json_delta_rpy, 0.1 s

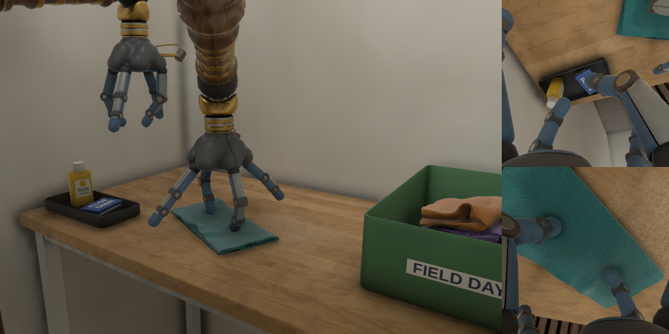R 502 5 23, 1 -1 -100, -47 -88 0, 90, tips 0 -55 179, 146 0 157, 0 55 179, -146 0 157. L 509 233 209, 0 0 -100, 37 -93 0, 38, tips 0 12 179, 116 0 177, 0 -45 178, -129 0 171. Base. Camera -181 -481 339, 83 50 -25, 52 -86 0

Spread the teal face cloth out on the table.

{"right": {"grip": 0.42, "thumb": {"thumb_x": 0.0, "thumb_y": 2.7, "thumb_z": -0.1}, "middle": {"middle_x": -0.1, "middle_y": -2.3, "middle_z": -0.1}}}
